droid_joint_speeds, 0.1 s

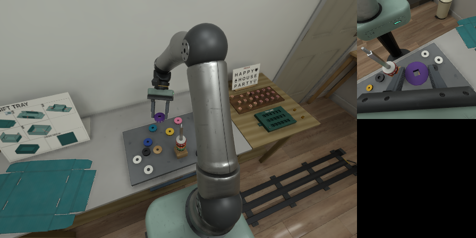R joints 10 37 13 96 12 87 24, 449 62 274, -62 31 -72, 44 90 0, 50. Torso joints 583. Base. Head -19 52. Camera 3 125 818, 58 -20 -79, -33 -94 0

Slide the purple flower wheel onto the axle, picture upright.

[0.16, -0.47, -0.02, 0.33, -0.21, 0.26, -0.31, 0.64, 0.000, 0.000, 0.000, 0.00, 0.00, 0.00]
